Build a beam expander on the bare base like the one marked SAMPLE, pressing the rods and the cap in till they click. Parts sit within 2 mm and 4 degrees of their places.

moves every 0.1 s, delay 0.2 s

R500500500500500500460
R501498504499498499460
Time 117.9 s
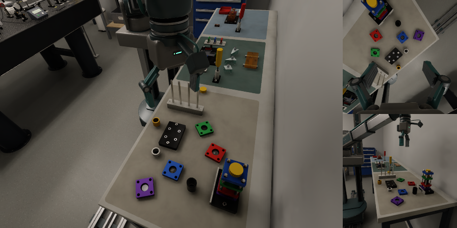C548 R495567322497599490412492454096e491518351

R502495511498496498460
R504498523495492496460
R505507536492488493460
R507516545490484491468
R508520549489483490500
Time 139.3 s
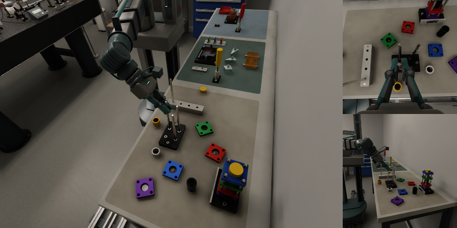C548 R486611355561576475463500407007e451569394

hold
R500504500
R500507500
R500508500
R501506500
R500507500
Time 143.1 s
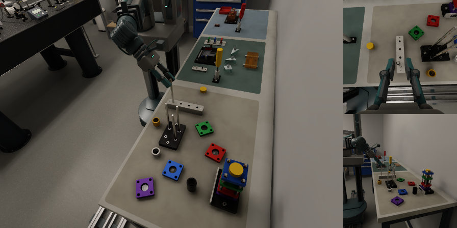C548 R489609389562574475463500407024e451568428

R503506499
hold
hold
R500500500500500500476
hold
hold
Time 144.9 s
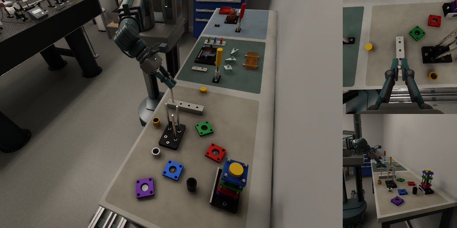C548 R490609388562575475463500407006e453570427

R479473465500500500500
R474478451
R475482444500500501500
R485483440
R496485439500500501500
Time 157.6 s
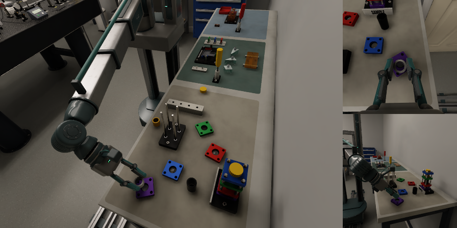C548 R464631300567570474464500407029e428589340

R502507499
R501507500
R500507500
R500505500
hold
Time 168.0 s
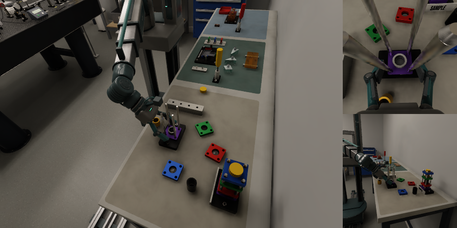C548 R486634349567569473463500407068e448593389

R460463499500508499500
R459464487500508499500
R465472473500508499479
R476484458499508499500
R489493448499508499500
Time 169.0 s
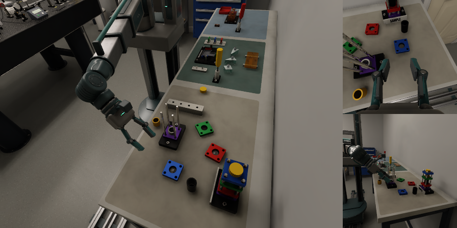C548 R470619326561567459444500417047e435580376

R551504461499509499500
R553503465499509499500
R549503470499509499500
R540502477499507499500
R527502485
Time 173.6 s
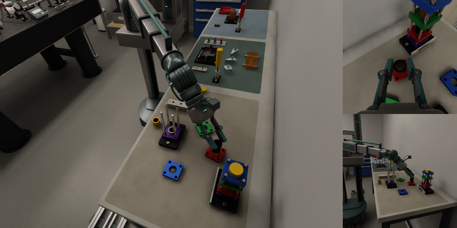C548 R527625328543566438418500443029e494586387

R500506500
R500507500
R500507500
R500505500
hold
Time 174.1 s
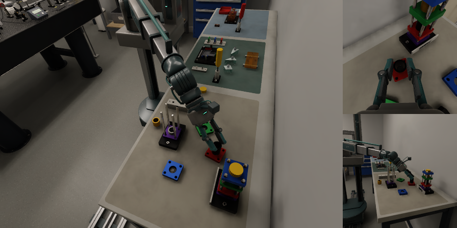C548 R527628328543566438418500442029e494588387

hold
R500501500500500500514
hold
hold
hold
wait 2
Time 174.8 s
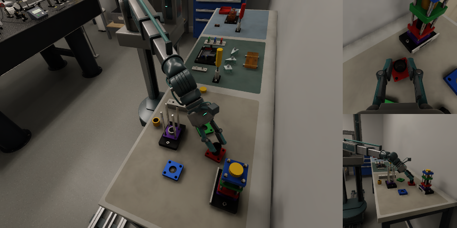C548 R527629328543566438418500442039e494589387

R500499500500500500530
R499493501502498502500
R499487501504495504500
R497486502507490507500
R496489503509487510500
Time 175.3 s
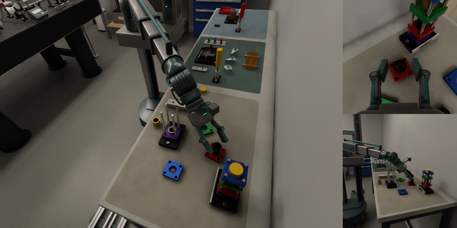C548 R527628328543566439419500442060e494589386

R493492503511485511500
R492494504511484512500
R491495505511484512500
R491496506511484511500
R493498504508489508500
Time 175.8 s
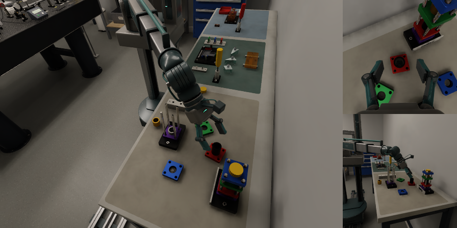C548 R524623329543579457431498428073e492578377

hold
hold
R500500500
hold
R501501499
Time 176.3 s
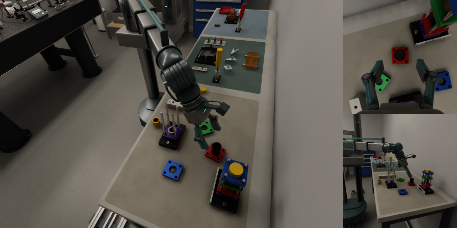C548 R522622331540588472443500418073e492573371

R504510498
R507520495
R508530494
R507533495
R504531497
R502524499
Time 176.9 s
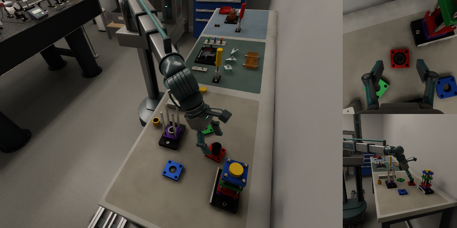C548 R524630329540588472443500418073e494578369

R500517500
R500511500
R500506500
hold
hold
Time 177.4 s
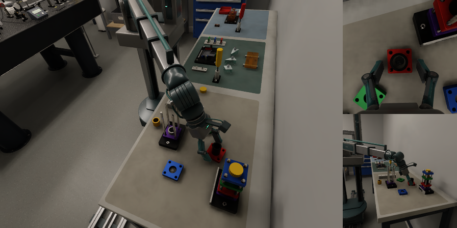C548 R525639329540587472442500418073e495587368

R500500500500500500460
R500500500500500500460
R500500500500500500460
R500500500500500500460
R500500500500500500460
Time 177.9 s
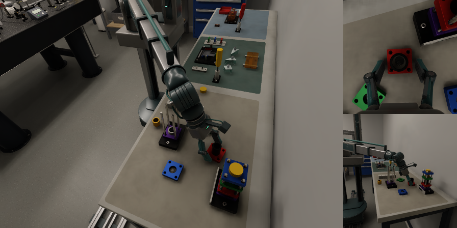C548 R525639329540587472442500418063e495588368

R500500500500500500490
R500498500500500500490
R500489500500499500490
R499477501500498500500
R496461502500497500500
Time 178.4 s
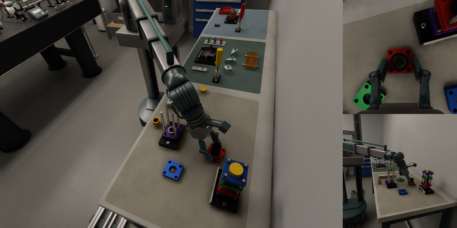C548 R525639329540587472443500418055e495588368

R492449504500496500500
R486443507500495500500
R480443511500494500500
R472448514500494499500
R467453517500494499500
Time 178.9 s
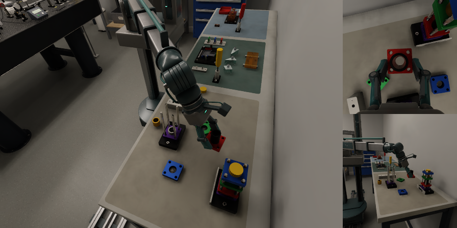C548 R521620331541588474447500415055e492573369

R461458520500494500500
R457463522500494500500
R454468523500494500500
R452473523500494500500
R453482523500495500500
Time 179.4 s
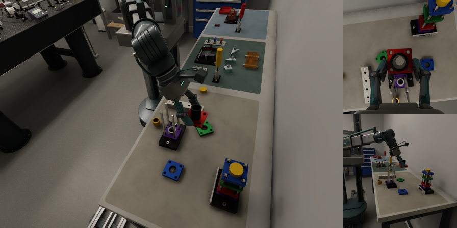C548 R505600339543587478455500410055e478555375

R457491522500495500500
R470504516
R483513508501498500500
R494513503
hold
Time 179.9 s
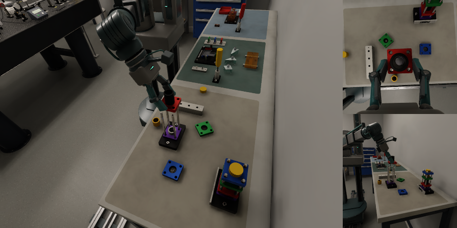C548 R488595349545587481462500407055e460549384

hold
hold
hold
R500502500
R501505500
R501507500
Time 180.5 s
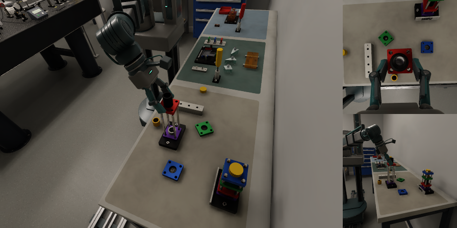C548 R487598349545587482462500407055e458552384

R500508500
R500507500
R500509500
R500515500
R500524500
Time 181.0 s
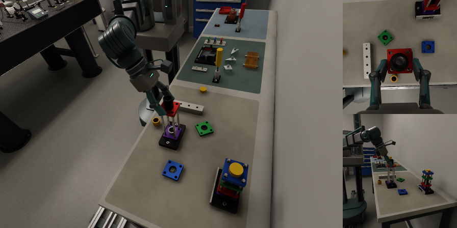C548 R487601349545587482462500407055e459555384

R500532500
R500537500
R500540500
R500539500
R500535500
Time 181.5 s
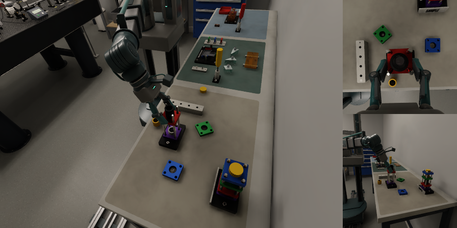C548 R487613349545587482462501407055e459564384

R500530500
R500522500
R500516500
hold
hold
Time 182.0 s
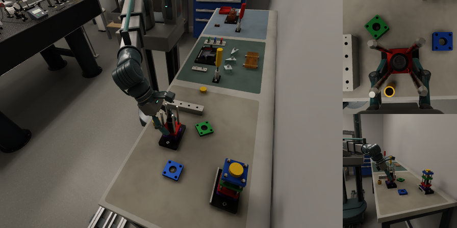C548 R487627349545587482462500407055e459577384

hold
R500502500500499500513
hold
hold
hold
hold
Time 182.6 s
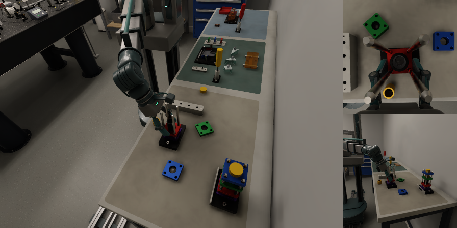C548 R487629349545587482463500407058e458579384

hold
R497494501
R492484503
R484470507
R478457510
R475450512498498501500
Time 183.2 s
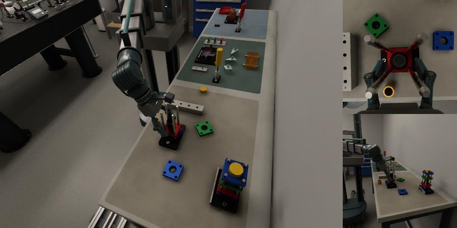C548 R486627349545587482463500407068e458577384

R475451513495494503500
R479460512489484506500
R485472509481471510500
R490482507475461513479
R493487506473456515500
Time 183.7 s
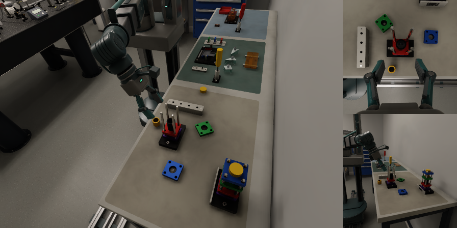C548 R476607355544588480470493405068e450560391

R494489507472455517500
R495490508473454519500
R496492510473455520500
R498495512474455521500
R500500513475455522500
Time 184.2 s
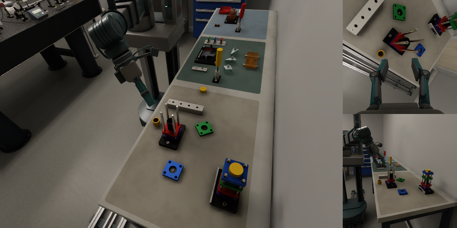C548 R472600358538588472538458418048e450555399

R502505513476454523500
R503509511477455524500
R502511509478455525500
R502512507479455526500
R502513506479455527500
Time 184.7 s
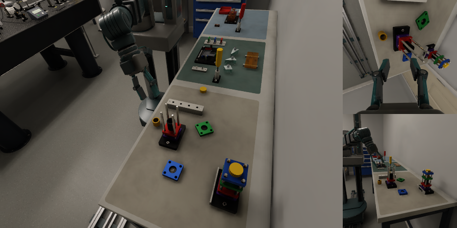C548 R472601363530588462590461482047e453555409

R501514505480456528500
R501514504481456529500
R501515504482456530500
R501515503483456531500
R500515503484457532500
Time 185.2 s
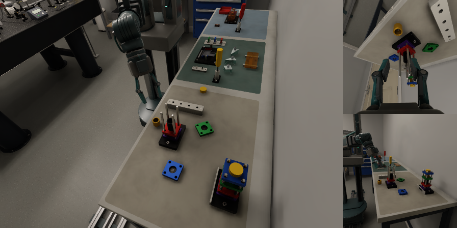C548 R473607366522586453586506551047e458561417

R500515502485457533500
R500514502485458534500
R500514501486458535500
R500515501487459536500
R500515501489459536500
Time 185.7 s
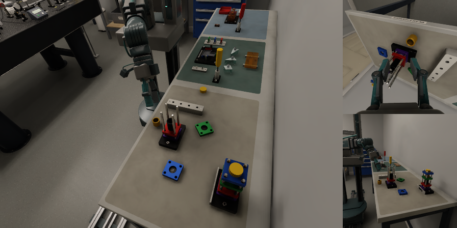C548 R473613367514582445522551583047e461568423

R500515501490460537500
R500514500490460538500
R500515500491460539500
R500515500492461540500
R500515500493462540500
